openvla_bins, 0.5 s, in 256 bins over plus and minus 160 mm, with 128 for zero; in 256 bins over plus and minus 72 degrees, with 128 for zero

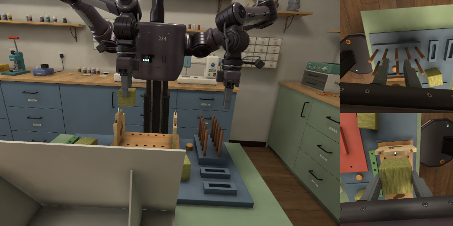R -154 -78 723, -5 94 33, 0 -33 94, 55. L 199 -32 711, -5 94 33, -17 32 -93, 28. Base. Camera 409, 5 -94 -33

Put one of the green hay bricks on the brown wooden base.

134 131 130 128 129 129 106 127 128 128 129 120 125 64 128 128 128
